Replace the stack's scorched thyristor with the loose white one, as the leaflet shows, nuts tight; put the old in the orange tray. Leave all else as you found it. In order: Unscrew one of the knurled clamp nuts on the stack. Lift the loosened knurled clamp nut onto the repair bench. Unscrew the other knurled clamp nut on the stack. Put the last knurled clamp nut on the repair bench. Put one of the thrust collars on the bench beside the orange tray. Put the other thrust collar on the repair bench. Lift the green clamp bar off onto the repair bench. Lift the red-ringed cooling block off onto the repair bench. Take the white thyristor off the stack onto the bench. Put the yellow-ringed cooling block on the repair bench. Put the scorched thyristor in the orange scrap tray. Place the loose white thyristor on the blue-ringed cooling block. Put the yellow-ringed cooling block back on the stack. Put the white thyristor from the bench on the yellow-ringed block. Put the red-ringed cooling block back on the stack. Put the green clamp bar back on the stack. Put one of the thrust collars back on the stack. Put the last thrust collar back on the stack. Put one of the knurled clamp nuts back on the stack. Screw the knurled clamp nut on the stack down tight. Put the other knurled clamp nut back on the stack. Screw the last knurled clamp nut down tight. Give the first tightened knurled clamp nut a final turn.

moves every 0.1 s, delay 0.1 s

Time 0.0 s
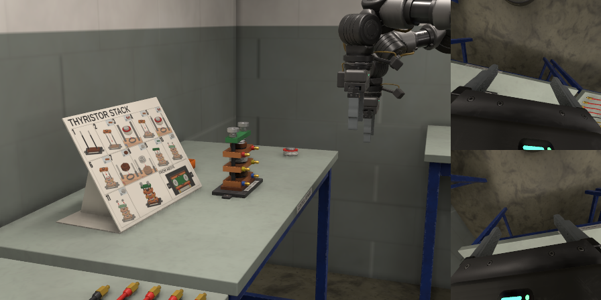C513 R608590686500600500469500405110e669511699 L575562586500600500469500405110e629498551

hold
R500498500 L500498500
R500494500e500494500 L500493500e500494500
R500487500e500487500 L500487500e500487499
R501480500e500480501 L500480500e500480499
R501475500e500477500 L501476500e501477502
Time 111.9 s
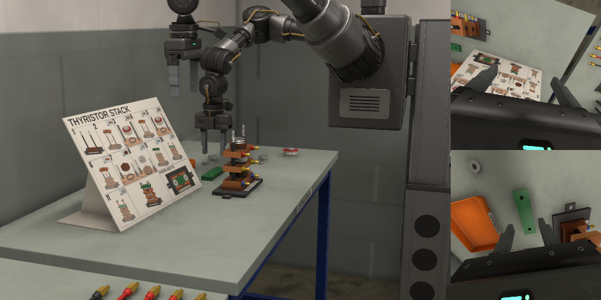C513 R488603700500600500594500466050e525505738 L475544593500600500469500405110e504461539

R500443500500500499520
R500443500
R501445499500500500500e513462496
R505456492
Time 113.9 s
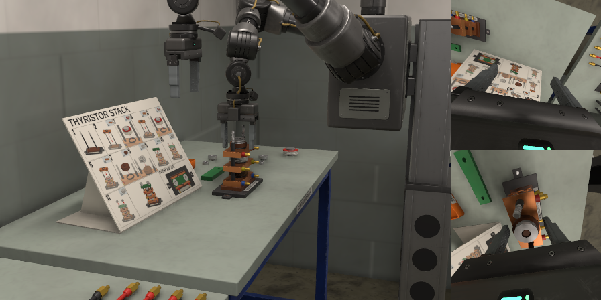C513 R507594663500600500594500467070e520496716 L475544593500600500469500405110e504461539

R500504500
hold
hold
hold
R500500500500500500460
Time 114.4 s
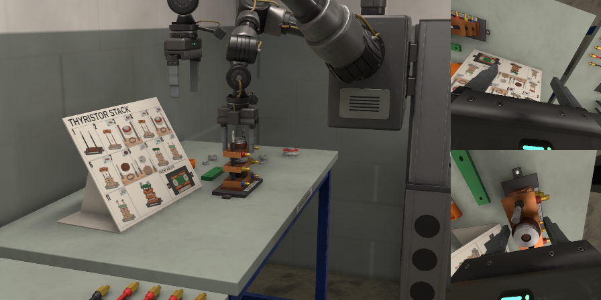C513 R507595663500600500594500467070e519497716 L475544593500600500469500405110e504461539

R500500501500500500460
R500500501500500500460
R500500501500500500460
R500500501500500500490
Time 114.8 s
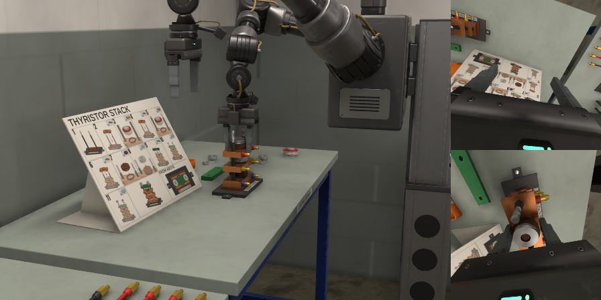C513 R507596663500600500594500467054e519497716 L475544592500600500469500405110e504461539

R500500501500500500490
R500500501500500501490
hold
hold
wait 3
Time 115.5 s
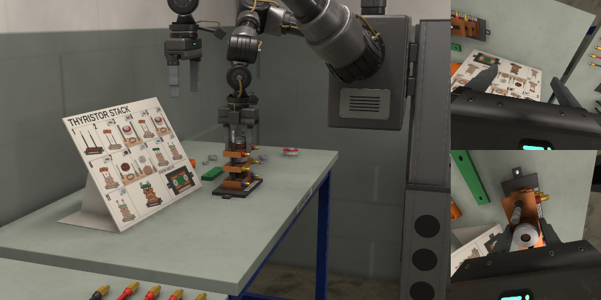C513 R507596663500600500594500467054e519498717 L475544592500600500469500405110e504461538

R500493500
R500484500
R500468500
R500455500
R501446500e515459503
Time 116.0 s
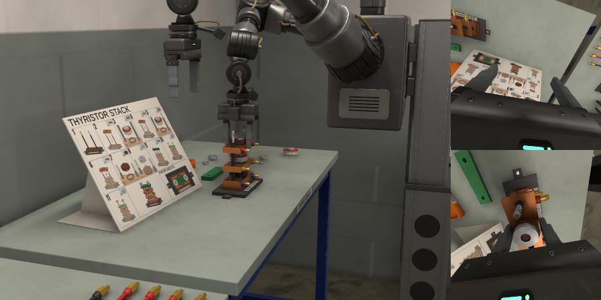C513 R507591664500600499594500466054e520494717 L475544593500600500469500405110e504461539

R502445503
R506453514
R512470527
R518485543
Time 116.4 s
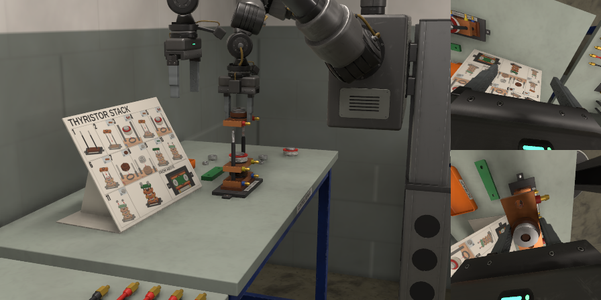C513 R508572665499600500594500467054e526480721 L475544592500600500469500405110e504461539

R522494552500500499500e522496547
R524497556e527497552
R524498557e531498552
R524499555e534500551
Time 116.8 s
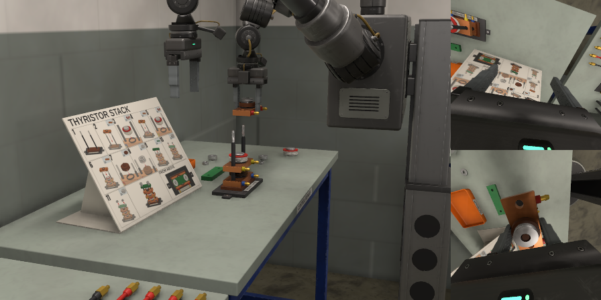C513 R516569684500600500594500467054e535478739 L475544593500600500469500405110e504461538

R523504553e533506547
R520519545e523518538
R515535534e510529528
R508548519e496536516
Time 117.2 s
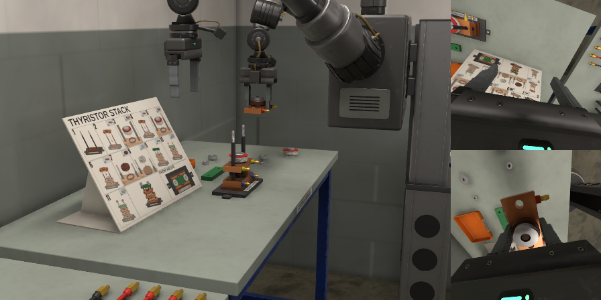C513 R524572705500600500594500467054e547481758 L475544593500600500469500405110e504461538

R503554508e487543507
R500557500e482546500
R500557498e483547498
R501558498e485547496
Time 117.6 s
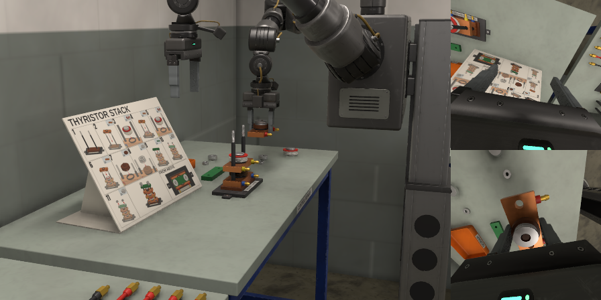C513 R526593710500600500594500467054e543498762 L475544593500600500469500405110e504461538

R501555499e489545496
R500546499e493538497
R500535499e495530497
R500520498e497516498
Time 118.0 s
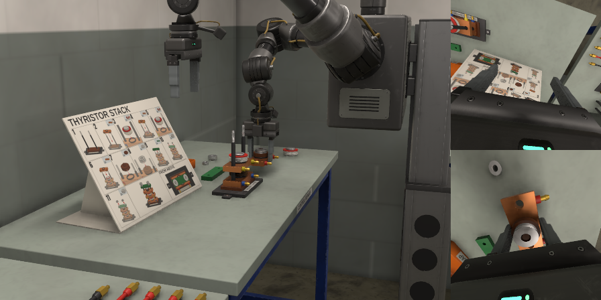C513 R527616710501600500594499467054e538516761 L475544593500600500469500405110e504461538

R501514498500500501516
R500505499
R501502500500500500500
R500500500
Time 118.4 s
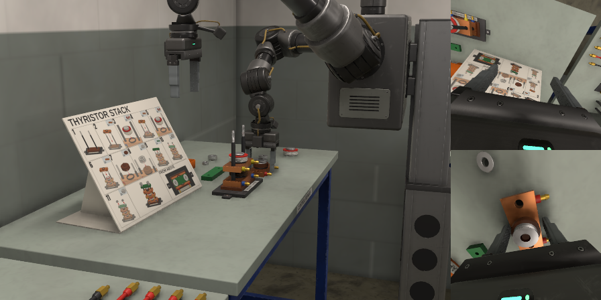C513 R526623710499600500594500467070e538521761 L475544593500600500469500405110e504461539

hold
hold
hold
R500490500
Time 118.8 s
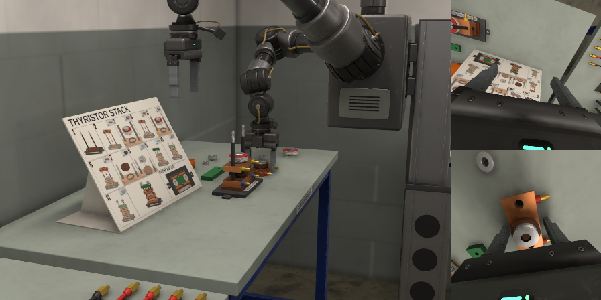C513 R526623710500600500594500467070e538521761 L475544593500600500469500405110e504461539

R500479500
R500463500
R501451500
R500442500
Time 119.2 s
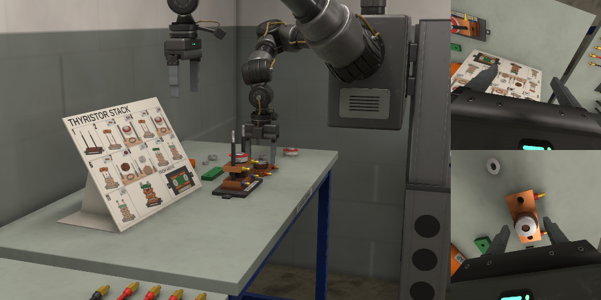C513 R526613710500600500594500467070e538516761 L475544593500600500469500405110e504461539

R500441500e512449501
R500439500
R500439498
R497441492500503499500
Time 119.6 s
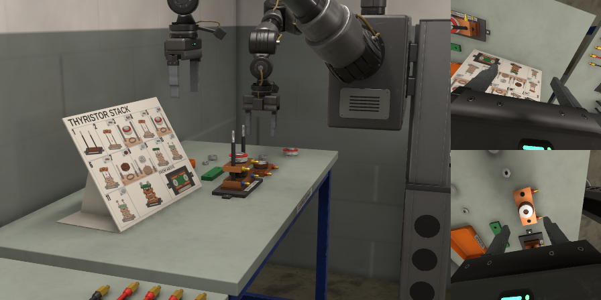C513 R526589710499600500594501467070e543497762 L475544593500600500469500405110e504461539

R493447482500508499500
R486460467500514499500e491466470
R481475454500519500500
R477489446500522500500
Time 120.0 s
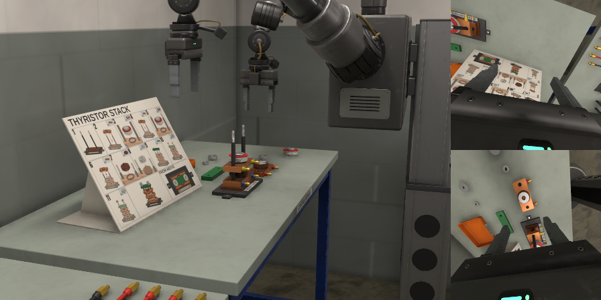C513 R523571701500600500589500455070e546481757 L475544593500600500469500405110e504461539

R476496444500523500500
R477500444500523499500
R478501445500523500500e473501447
R479503448499522501500e478504450
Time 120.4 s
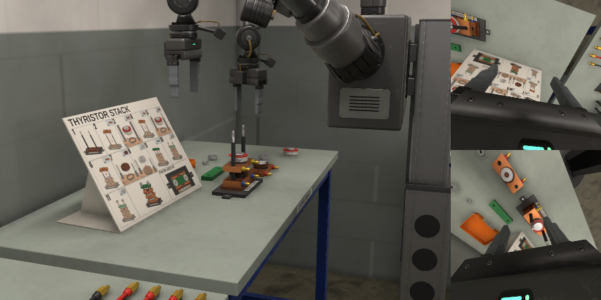C513 R514569679501600501571500429070e533478737 L475544593500600500469500405110e504461539

R482508455499519501500e482508458
R488523470499513500500
R494539486500506500500
R498553497
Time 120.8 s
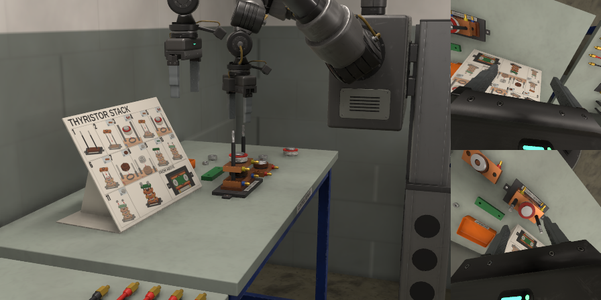C513 R508575664501600500553500415070e526482719 L475544592500600500469500405110e504461539

R499555500
R500548501
R500536500e493524497
R500526500
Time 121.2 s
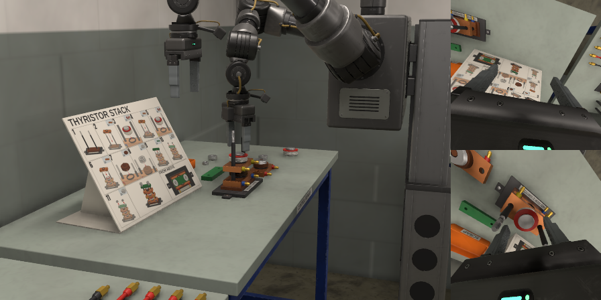C513 R507595664501600500553500415070e519497717 L475544593500600500469500405110e504461539

R501520500
R501511500
hold
hold
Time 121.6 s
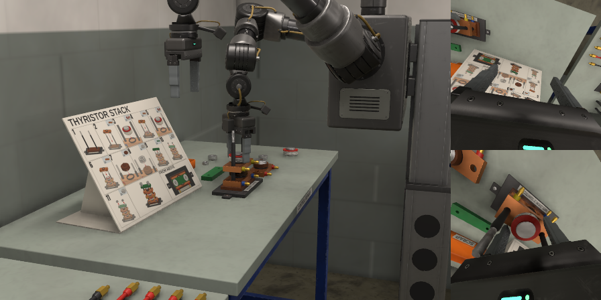C513 R507602663500600500553500415070e518503716 L475544593500600500469500405110e504461539

hold
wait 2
R500500501500501500460
R500500501500501500460
R500500500500500500460
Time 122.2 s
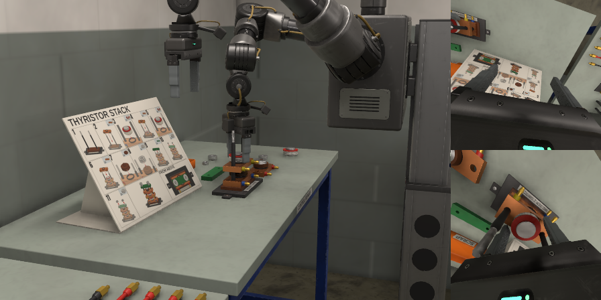C513 R507601663500600500552500415063e518503716 L475544593500600500469500405110e504461539

R500500500500500500460
R500500500500500500490
R500500500500500500490
R500500500500500500490
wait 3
R500493500
R500485500
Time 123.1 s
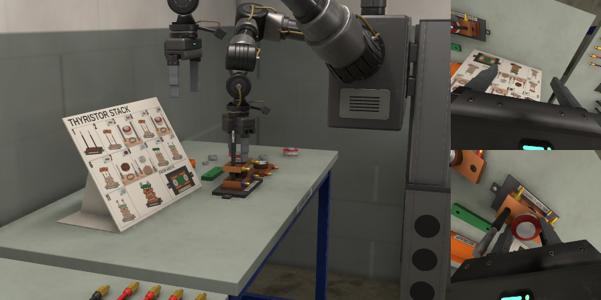C513 R507601663500600500552500415055e518503716 L475544593500600500469500405110e504461539

R500471500
R501460500
R501450500
R500445500e514460505
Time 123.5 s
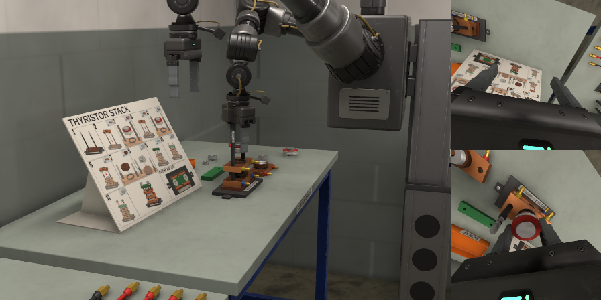C513 R507592664500600500552500415055e520496717 L475544593500600500469500405110e504461539

R500446503e516459506
R501453508e517465510
R502469523e516478521
R503484538e517489535
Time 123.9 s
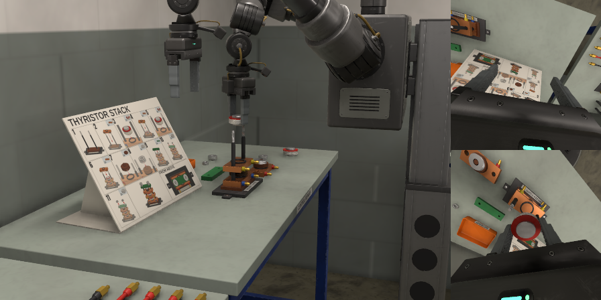C513 R508572665500600500552500415055e526481720 L475544592500600500469500405110e504461539

R503494551e519495546
R504498557e522498549
R504499558e524500549
R505500558e526502547
